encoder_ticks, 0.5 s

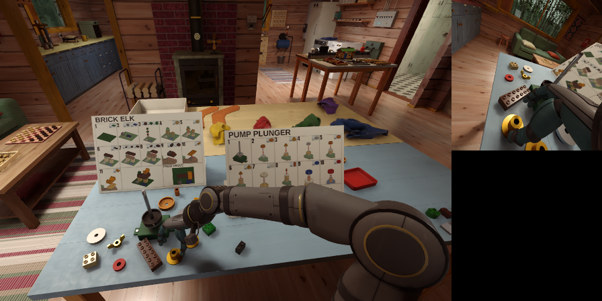R joints 55 28 93 122 3 30 -22, 343 272 832, -26 17 -95, 54 84 0, 56, tips 12 5 105, 20 74 106, 6 74 106. Torso joints 365. Base. Head -5 34. Camera 28 151 1357, 83 -7 -56, -9 -100 0
2678,2364,3109,3435,2079,2393,1794,56,12,5,105,20,74,106,6,74,106,365,0,0,2048,1992,2435

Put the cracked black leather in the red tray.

2833,2238,3305,3220,2116,2591,1979,69,12,-1,105,20,80,106,6,79,106,365,0,0,2048,1993,2435
